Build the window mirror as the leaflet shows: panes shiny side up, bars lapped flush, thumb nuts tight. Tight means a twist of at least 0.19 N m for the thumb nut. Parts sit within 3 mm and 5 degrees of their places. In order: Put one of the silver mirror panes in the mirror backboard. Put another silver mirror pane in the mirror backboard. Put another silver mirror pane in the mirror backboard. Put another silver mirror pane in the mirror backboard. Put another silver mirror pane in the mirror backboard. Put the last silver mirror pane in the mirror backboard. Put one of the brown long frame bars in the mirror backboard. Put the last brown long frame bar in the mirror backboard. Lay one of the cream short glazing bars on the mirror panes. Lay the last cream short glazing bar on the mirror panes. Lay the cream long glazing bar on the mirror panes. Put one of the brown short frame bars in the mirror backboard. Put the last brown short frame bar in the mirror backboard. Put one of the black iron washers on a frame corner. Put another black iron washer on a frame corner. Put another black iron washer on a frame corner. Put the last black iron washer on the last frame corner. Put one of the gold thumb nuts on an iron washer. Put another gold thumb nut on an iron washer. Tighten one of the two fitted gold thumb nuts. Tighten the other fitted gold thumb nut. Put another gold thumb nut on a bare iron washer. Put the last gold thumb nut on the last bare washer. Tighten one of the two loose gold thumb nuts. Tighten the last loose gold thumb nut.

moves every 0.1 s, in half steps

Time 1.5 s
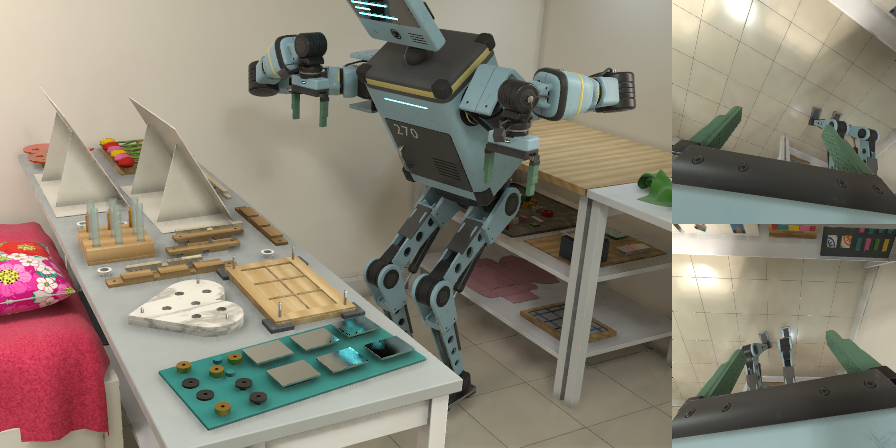C520 R489629824500600500434500575110e452609882 L608639704500600500435500576110e675587741

hold
B502501499
B507504498
B513509495
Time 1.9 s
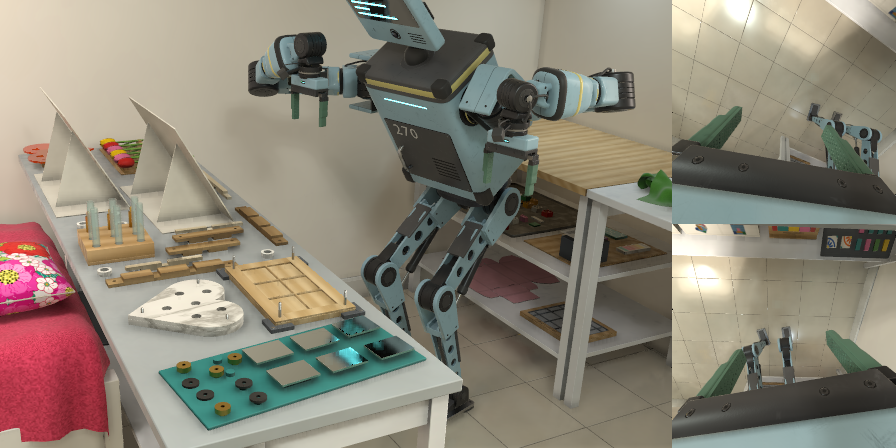C520 R488629823499600500434500576110e451609881 L607639702500600500435500576110e675587739

B520514493
B527518491
B534521489
B539525487
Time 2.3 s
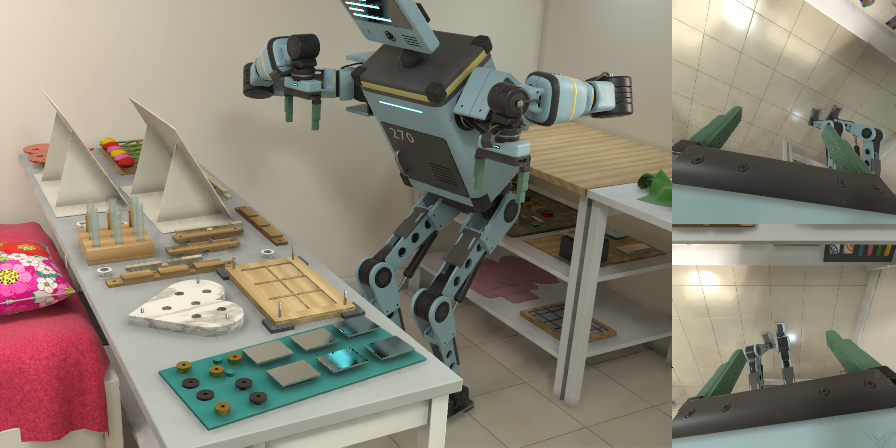C520 R483629811499600500437500578110e448609872 L598639686500600500437500578110e668587724

B543528485
B547530483
B550532482
B553534482
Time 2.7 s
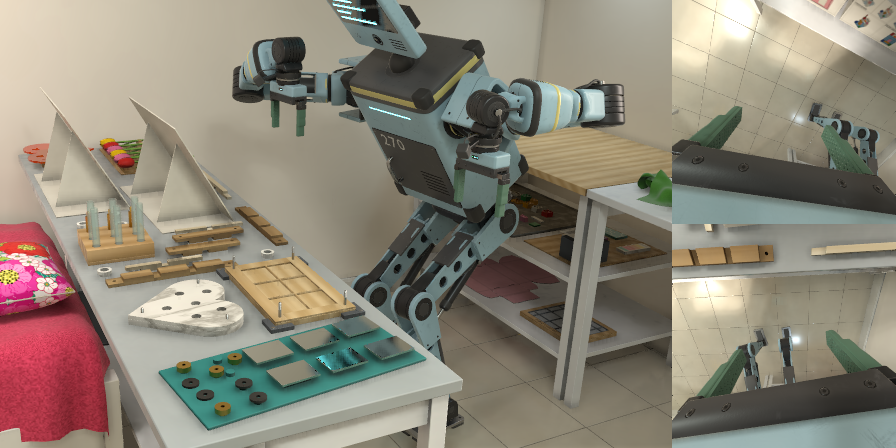C520 R474629795499600500440500580110e442609856 L584639665500600500441500581110e654587697

B555535481
B556536481
B557536481
B556535481
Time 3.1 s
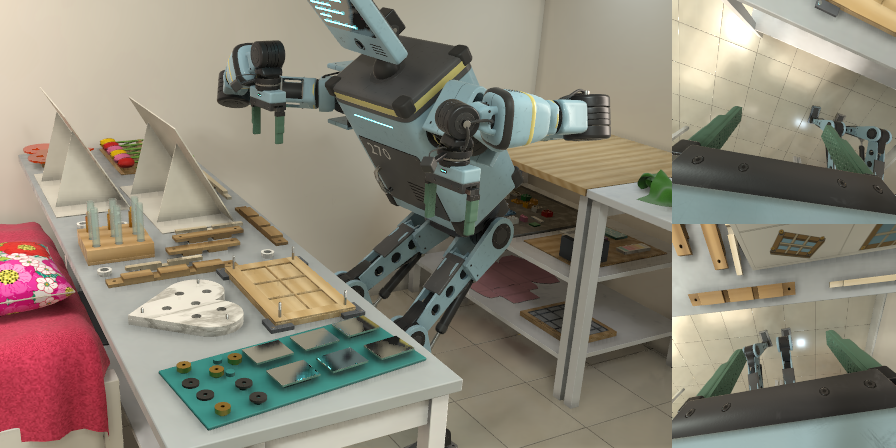C520 R461629771499600500446500584110e434609836 L561639634500600500446500584110e635587665

B554534481
B552533482
B549531483
B545529484
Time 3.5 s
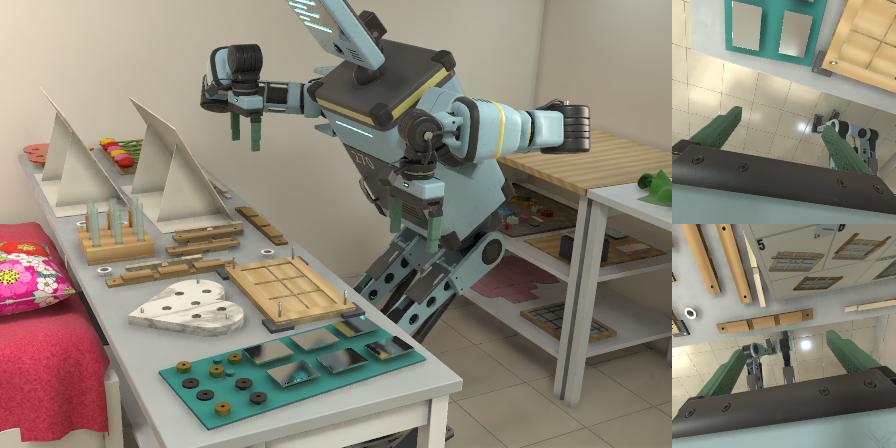C520 R448629752500600500451500587110e425609819 L541639610500600501451500587110e616587636

B540526486
B535522488
B529519490
B523515492
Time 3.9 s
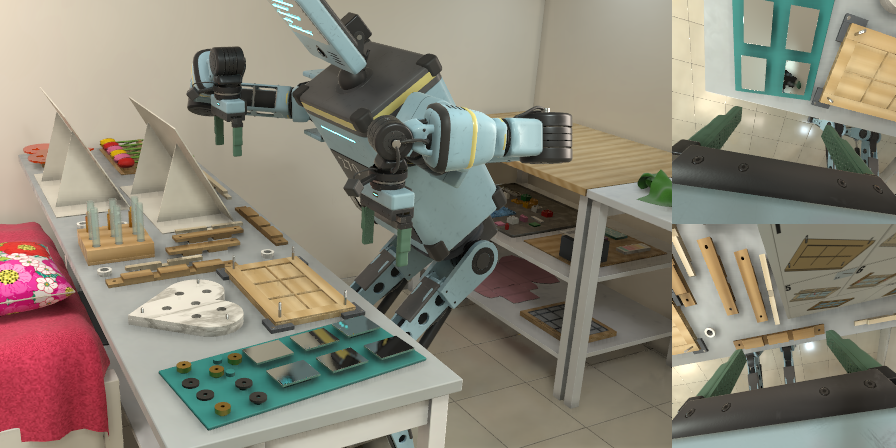C520 R440629742500600500453500589110e418609807 L528639597500600501454500589110e602587617

B517511494
B510507496
hold
hold
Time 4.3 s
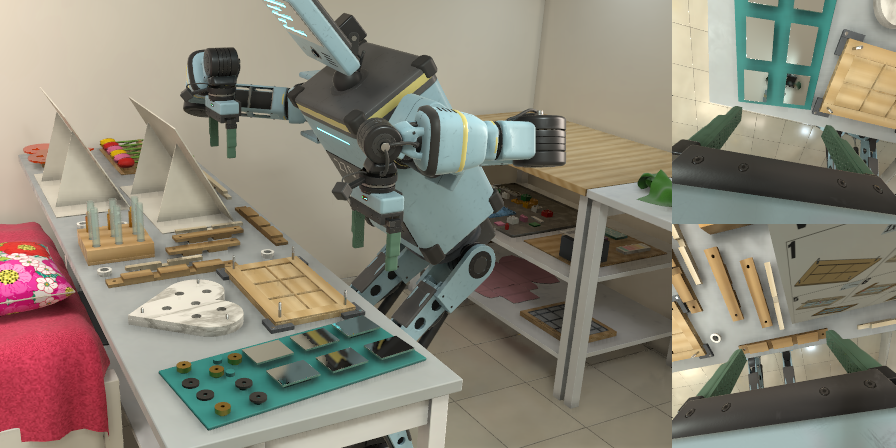C520 R437629738500600500455500589110e416609804 L523639592500600501455500589110e598587611

hold
hold
hold
hold
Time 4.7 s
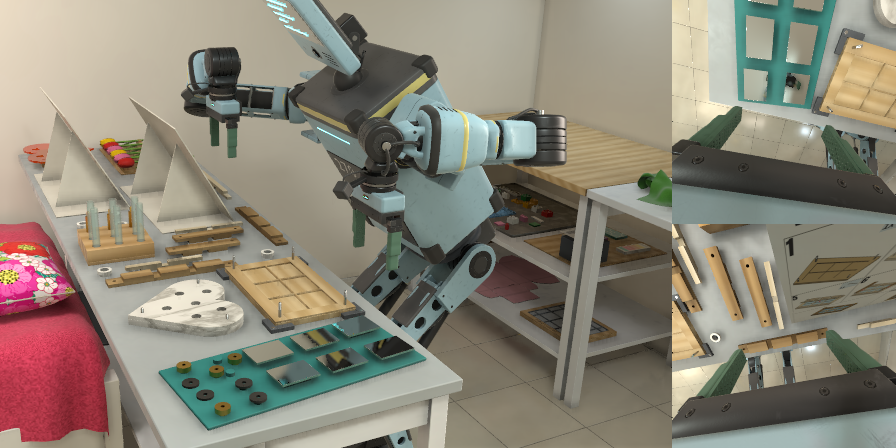C520 R437629738500600500455500589110e416609804 L524639592500600500455500589110e598587612

hold
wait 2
L504500498
L508500495500498500500e506506501
L511500491498496500500e506510501
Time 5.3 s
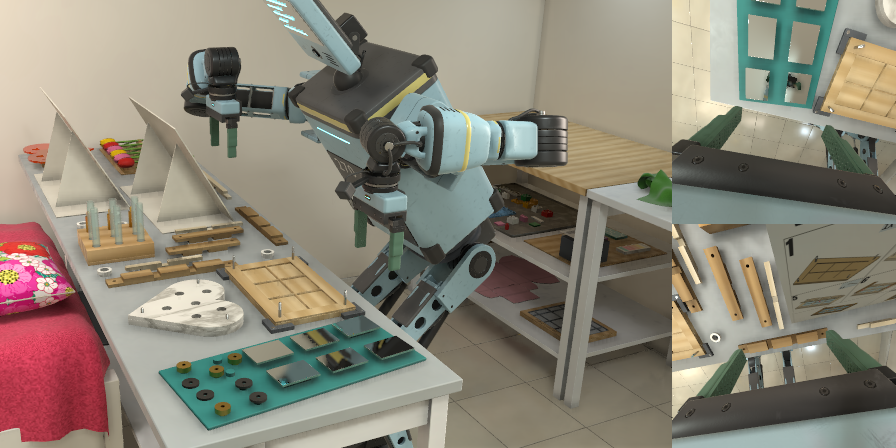C520 R437629738499600500455500589110e416609804 L525639591500600500454500589110e599587612

L515502488e510512503
L517502488498496500500e513512505
L519502488e513514505
L521504486500496500500e515518505
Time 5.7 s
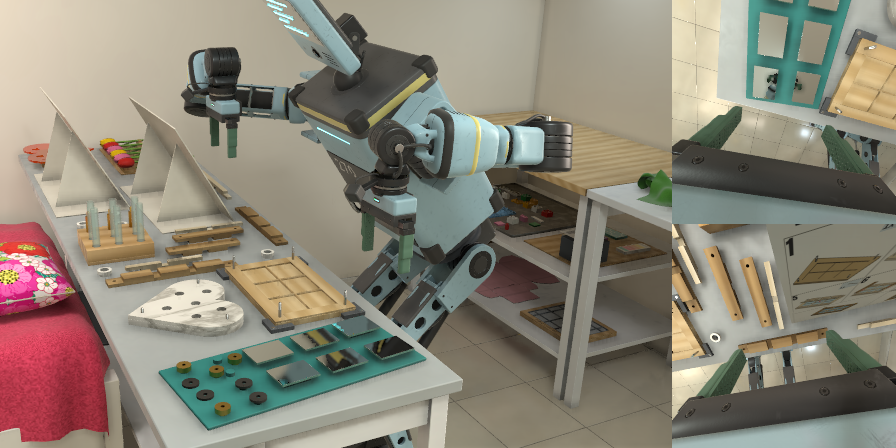C520 R437629738500600500455500589110e416609804 L529640589500600499452501588110e601590613

L523506486500496500500e515520505
L523508486498496500500e515524505
L523508486498496500500e515526505
L521510488500496500500e512528503
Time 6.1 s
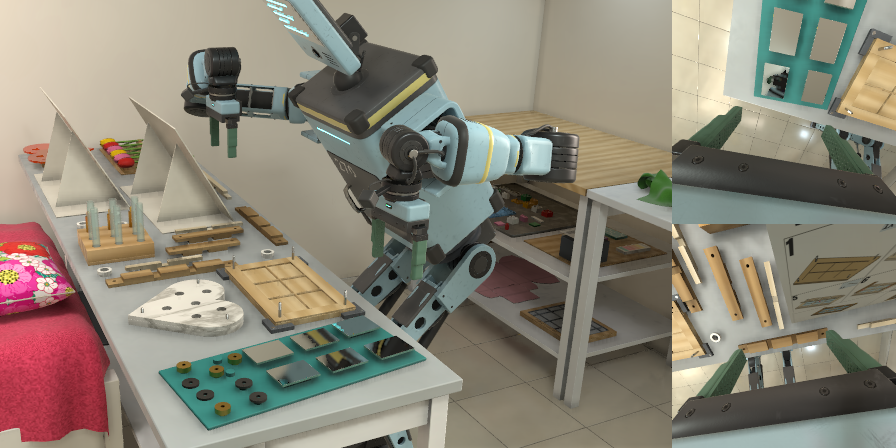C520 R437629738500600500455500589110e416609804 L533641585500600498449501586110e605595614

L519512488500496500500e510524503
L519512488500496500500e506524501
L517512490e506526501
L513512493502498500500e504528500
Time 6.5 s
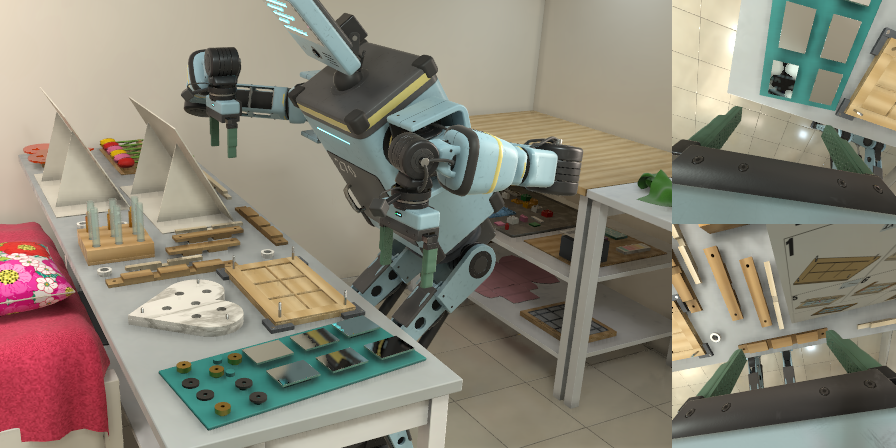C520 R437629738500600500455500589110e416609804 L537644583499600499447501585110e607601614

L509512493e502528498
L507512493e500522498
L506512495e502520500
L506510495e502520500
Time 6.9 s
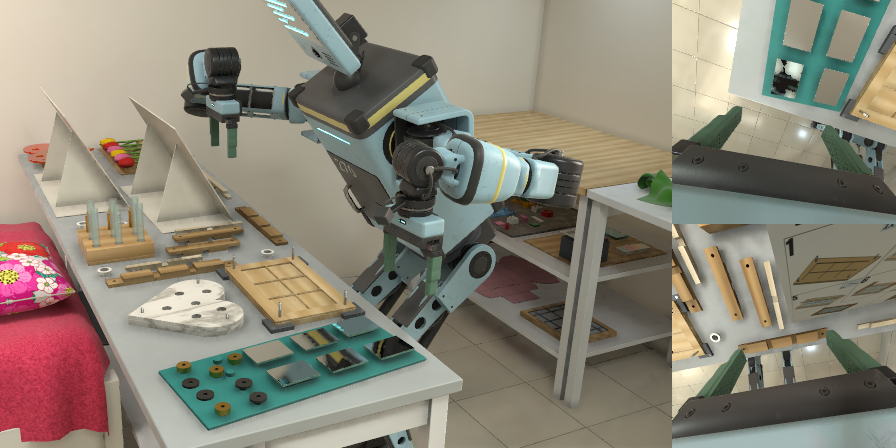C520 R437629738500600500455500589110e416609804 L539647582500600500447500585110e607606614

L504508496e496516496
L502508498e498512498
L502506498e498510498
hold
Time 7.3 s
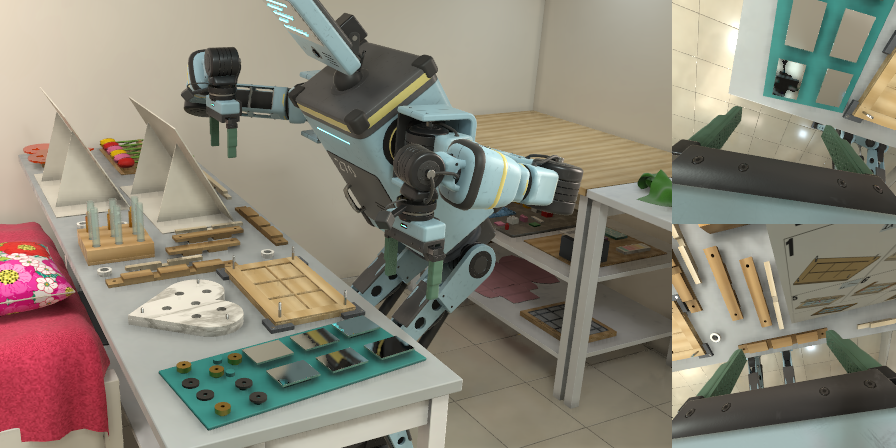C520 R437629738499600500455500589110e416609804 L539648581500600499447500585110e607609614

hold
L500502500502500500500
hold
L500500500
hold
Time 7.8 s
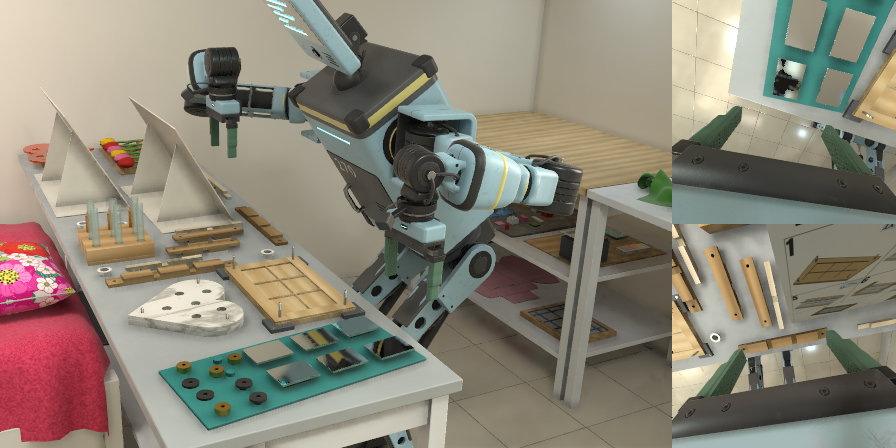C520 R437629738499600500455500589110e416609804 L539648581500600500447500585110e607610614

L500508500
L500526502
L500542502
L500546500498500498500
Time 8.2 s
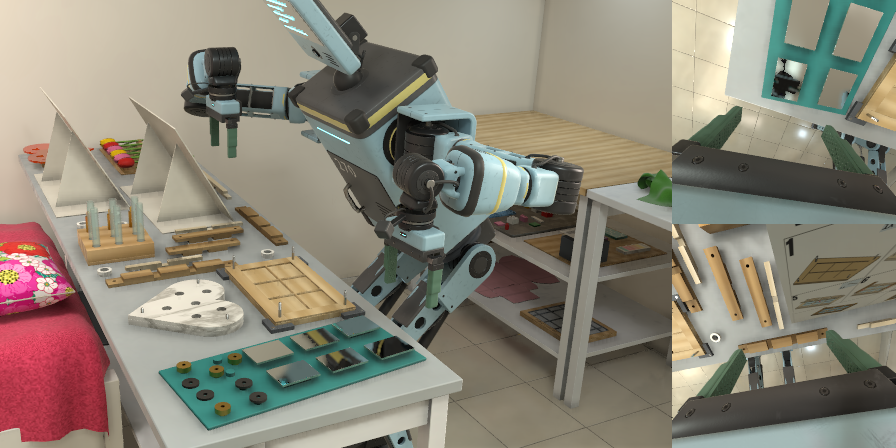C520 R437629738499600500455500589110e416609804 L539653581500600500447500585110e608609615

L500542500498500498462
L500536500
L500526500
L500512500
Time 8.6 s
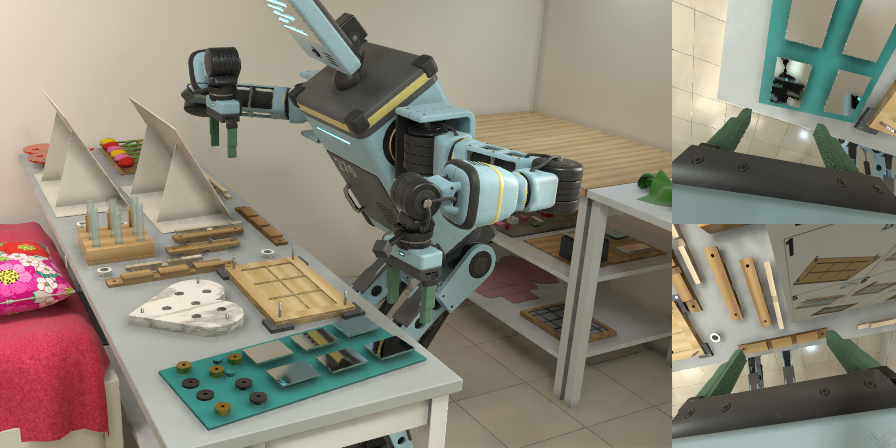C520 R437629738499600500455500589110e416609804 L539661581501600499447501585079e608609615

hold
hold
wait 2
L485518490502498500500
L472536481
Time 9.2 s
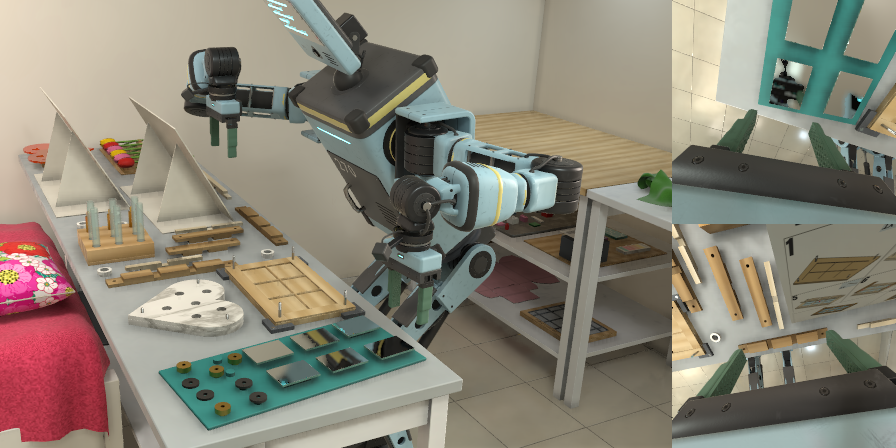C520 R437629738499600500455500589110e416609804 L538663580500600500446500584072e607609614

L465544477
L466544479500500502500
L476540486
L489534491
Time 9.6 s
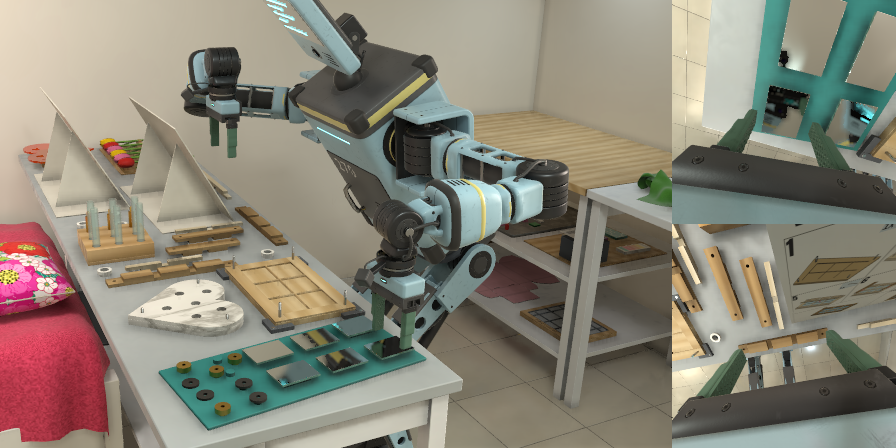C520 R437629738499600500455500589110e416609804 L532672577500600501446499584072e600609609

L496524496
L498516500
L500508500
hold
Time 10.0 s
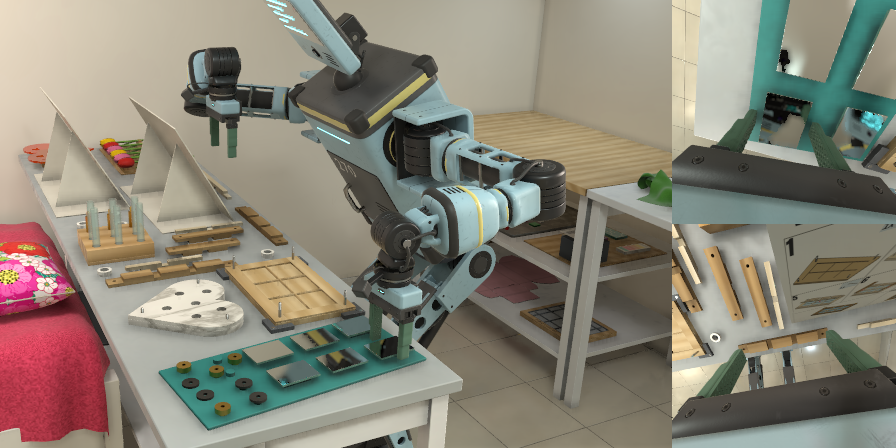C520 R437629738499600500455500589110e416609804 L531677576500600501446500584072e599610609

L500500500
L500500500500500500460
L500500500500500500460
L500500500500500500460
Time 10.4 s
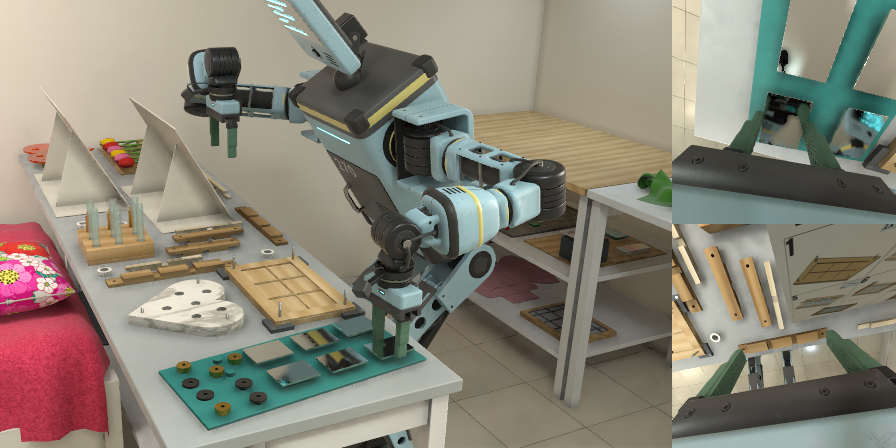C520 R437629738499600500455500589110e416609804 L531677576500600500446500584055e600609609

L500500500500500500490
L500500500500500500490
L500500500500500500490
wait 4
L500482500e502504500
L500462500e504506502
L500446502500504500500
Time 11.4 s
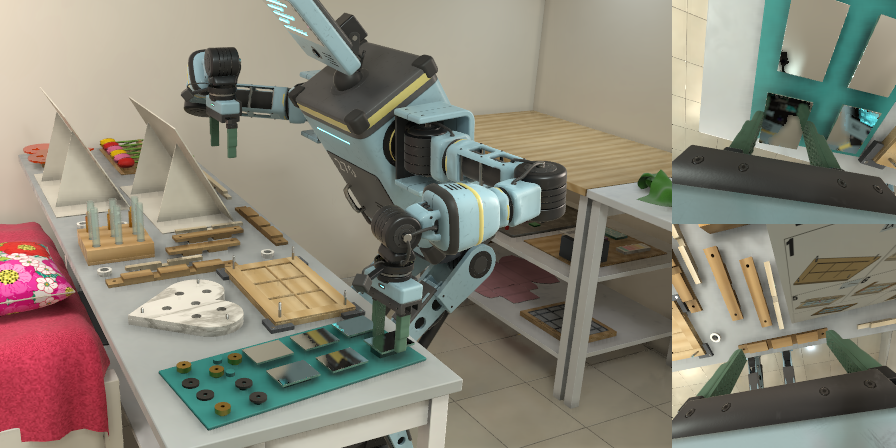C520 R437629738500600500455500589110e416609804 L531673576500600500446500584055e600610609

L497438506500512500500
L475448531500528500500
L450468560500544500500
L434486579500552498500
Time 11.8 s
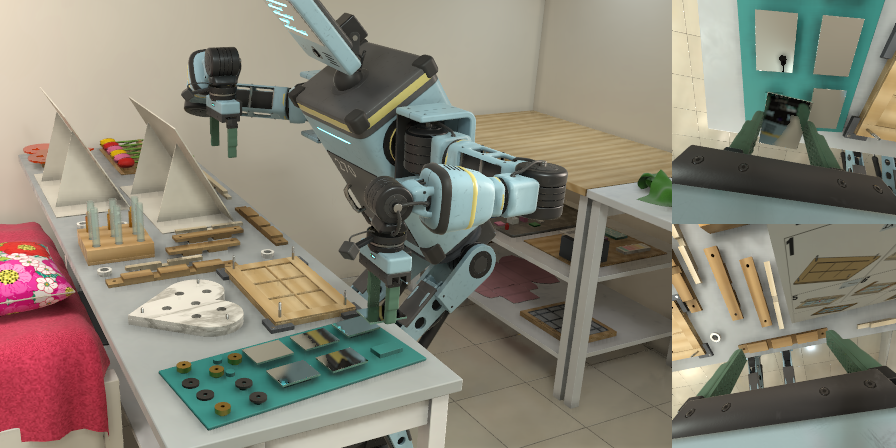C520 R437629738499600500455500589110e416609804 L525662583500600500465500594055e598610608

L429496586500552498500
L429500588500550500500
L429500588502550500500
L427500588502550500500
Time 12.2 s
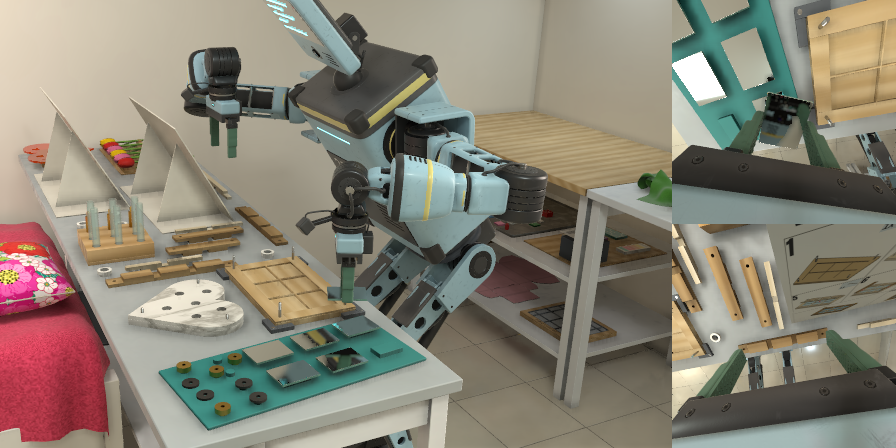C520 R437629738499600500455500589110e416609804 L510661602501600500503500600055e586610602

L427500588500550500500
L429500588500550502500e411498477
L429500588500550502500e404494482
L429500588500550500500e394494487
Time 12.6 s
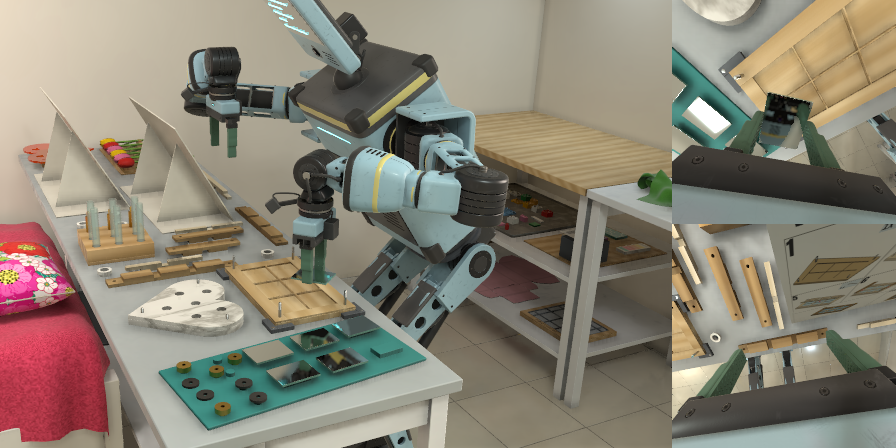C520 R437629738499600500455500589110e416609804 L496661619500600500537500593055e567610597

L429500588500550500500e391496493
L427500588500550500500
L429500588500550500500
L431500586500550502500
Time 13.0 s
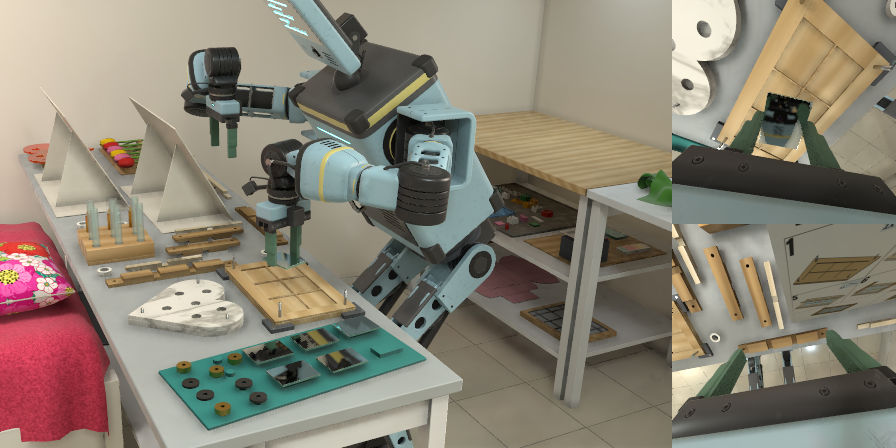C520 R437629738499600500455500589110e416609804 L478662642501600499573500569055e541610598

L434502579500546502500
L450516564502536500500e422502524
L466532544502524500500
L482540520500512502500
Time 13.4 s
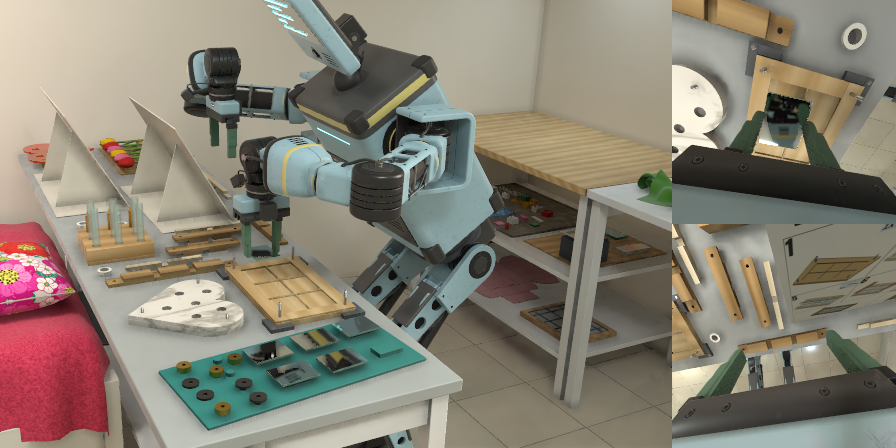C520 R437629738500600500455500589110e416610804 L468664655501600499588500547055e523611603

L494540505
L500524500
L502508500
hold
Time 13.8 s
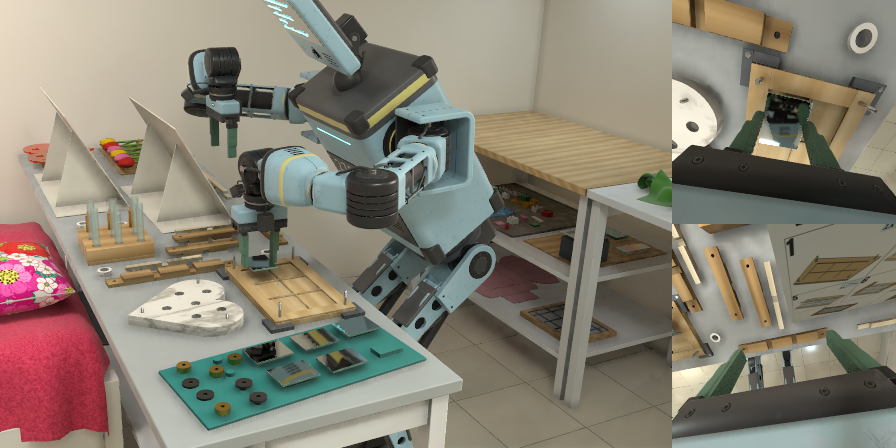C520 R437629738499600500455500589110e416609804 L466671657499600499590501544055e522614603

hold
L500512496500500498500
L499522494502500498500
L500522496
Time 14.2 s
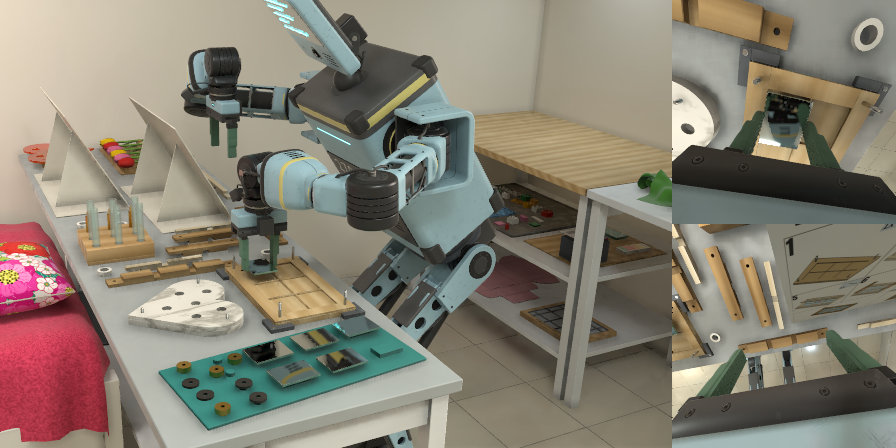C520 R437629738499600500455500589110e416609804 L466673656500600499590500544055e522615603

L500514496
L500510498
L500508500
L500506500
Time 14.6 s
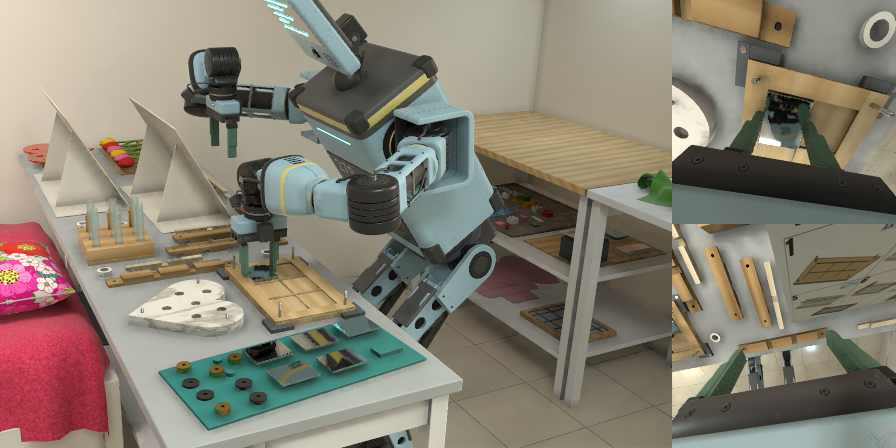C520 R437629738499600500455500589110e416609804 L466676656500600500590500544055e523617603

hold
hold
L500500502
hold
hold
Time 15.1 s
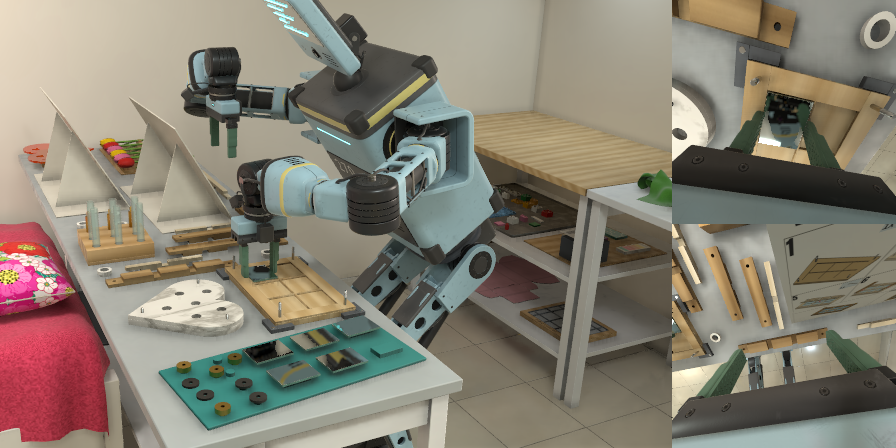C520 R437629738499600500455500589110e416609804 L466676656500600500590500544055e522617603

hold
L500500500500500498514
L500500500500500498507
hold
hold
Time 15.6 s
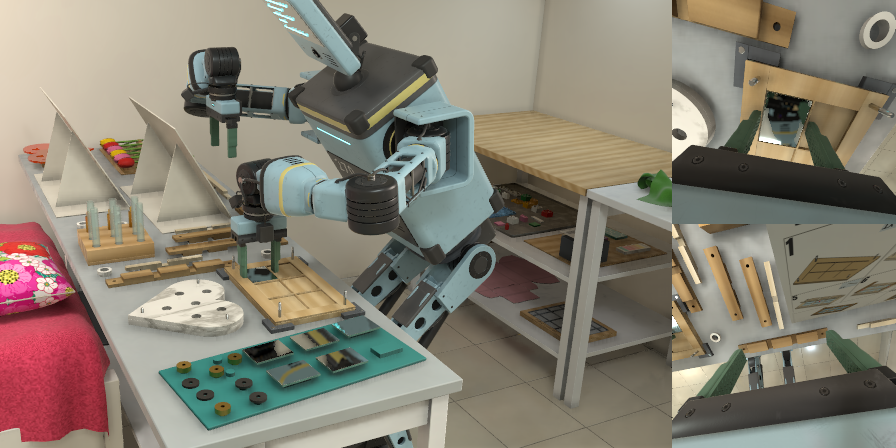C520 R437629738499600500455500589110e416609804 L466676656501600500590499544062e522617603

hold
hold
L500480500
L500460500500500500510
L502442498500490500500
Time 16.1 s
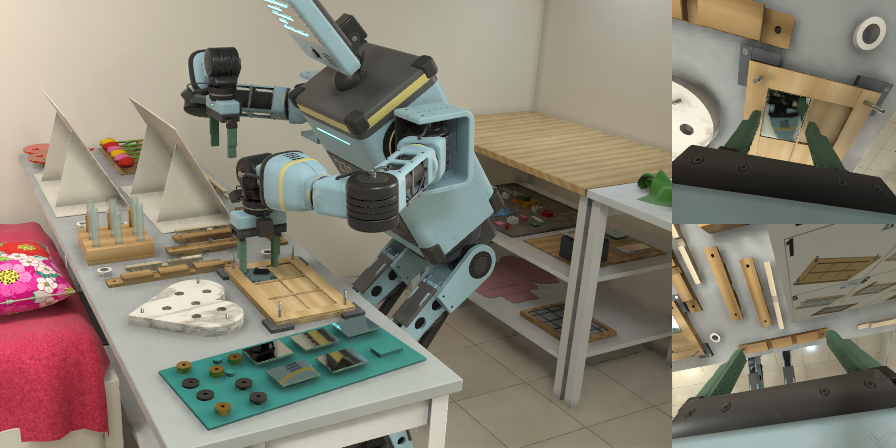C520 R437629738500600500455500589110e416609804 L466672656501600500590499544067e522615603

L509436491500474500500e512464495
L537452466500456500500
L570478438500440500500
L586494423500432500500
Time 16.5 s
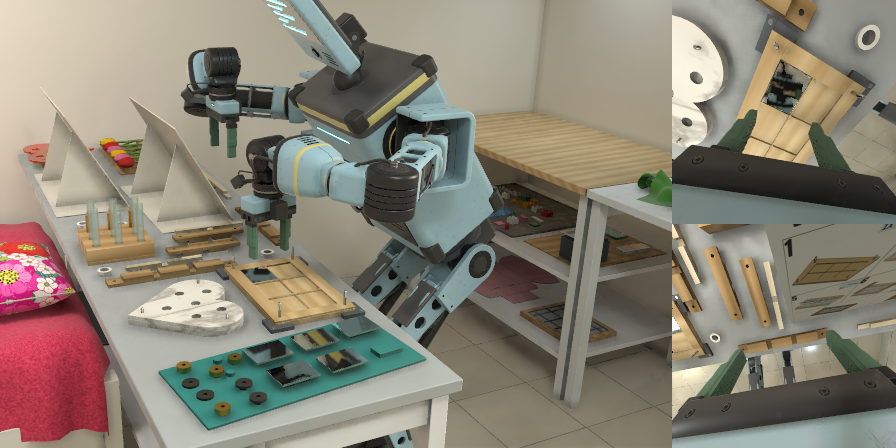C520 R437629738500600500455500589110e416609804 L474662648501600500571500570072e534610599

L590498420500432500500
L590500420500432500500
L590500420500432500500
L590500418500432498500
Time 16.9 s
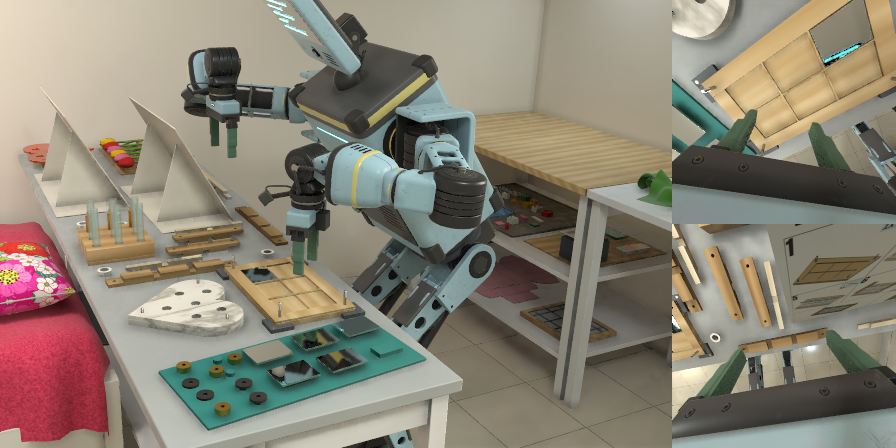C520 R437629738500600500455500589110e416609804 L494662630500600500526500597072e564611597

L590500418500432498500
L590500420498432498500
L588500422498434500500
L577500432500442500500
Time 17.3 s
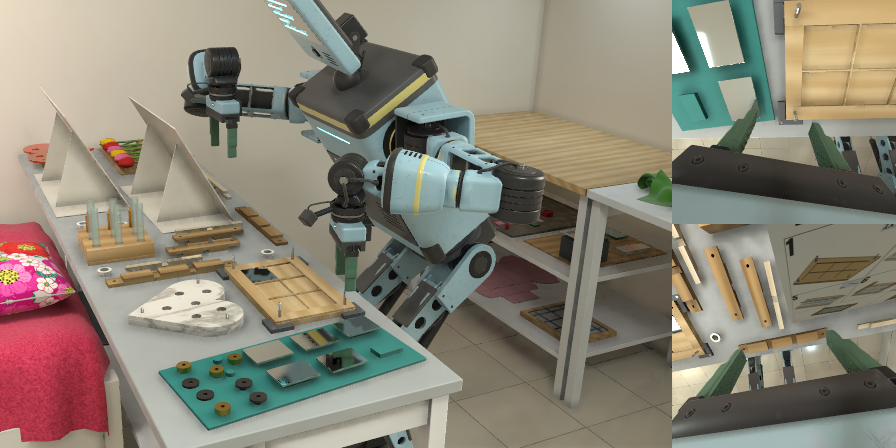C520 R437629738500600500455500589110e416609804 L514662612500600500474500597072e590610604

L564500443500452500500e566504533
L546500457498464498500
L529500473498476498500
L515500486500488500500
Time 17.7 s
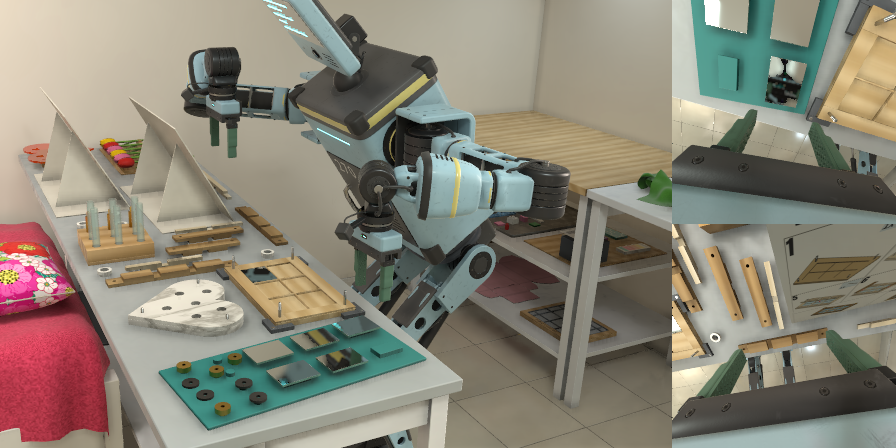C520 R437629738499600500455500589110e416610804 L524662603500600500449501586072e601610610

hold
hold
hold
L500500500
L498504498
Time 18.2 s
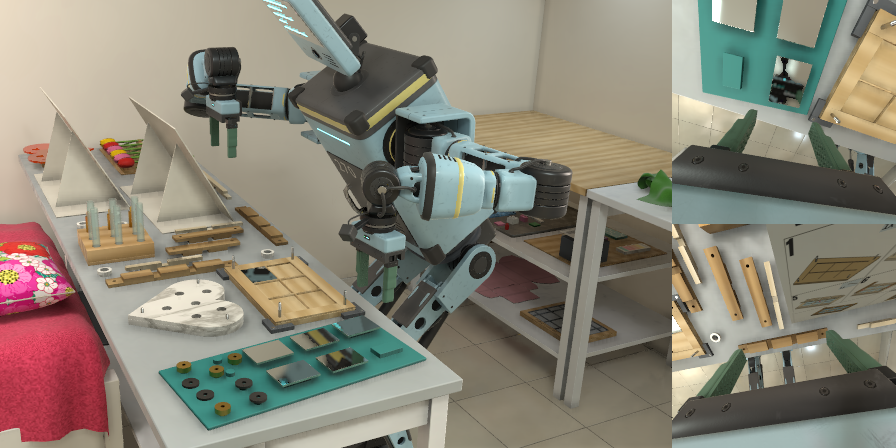C520 R437629738499600500455500589110e416610804 L525662602500600500446500584072e602610610

L485518490
L472534481
L465542476
L465544477500502500500
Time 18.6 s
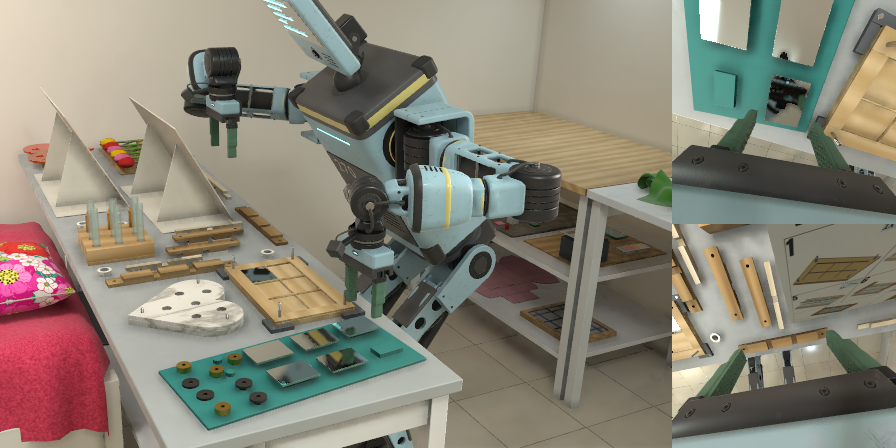C520 R437629738499600500455500589110e416610804 L520668599500600500446500584072e596610607

L476540484
L489534491
L496526496
L498516498
